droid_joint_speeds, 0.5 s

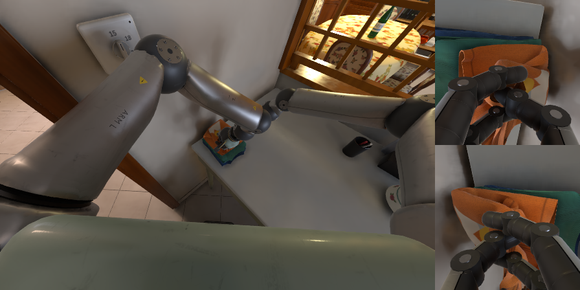R joints 86 37 -106 95 -42 -8 -80, 626 -85 135, 33 38 -86, -62 -60 -50, 0, tips 0 6 141, 23 -15 139, 0 19 153, -23 -14 139. L joints 102 -14 -128 87 -74 -5 56, 543 5 136, 38 34 -86, 60 62 51, 0, tips 0 -5 140, 23 10 139, 0 -17 150, -23 10 139. Torso joints 809. Base. Head 3 56. Camera 127 2 723, 56 3 -83, 5 -100 0

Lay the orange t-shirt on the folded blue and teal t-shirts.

[-0.03, -0.05, -0.06, -0.08, -0.11, 0.05, -0.01, 1.00, 0.000, 0.000, 0.000, 0.000, 0.000, 0.000, 0.000, 0.000, 0.000, 0.000, 0.000, 0.000, -0.11, 0.03, 0.01, -0.02, 0.14, -0.03, -0.02, 1.00, 0.000, 0.000, 0.000, 0.000, 0.000, 0.000, 0.000, 0.000, 0.000, 0.000, 0.000, 0.000, 0.000, 0.000, 0.000, 0.000, 0.00, 0.00]
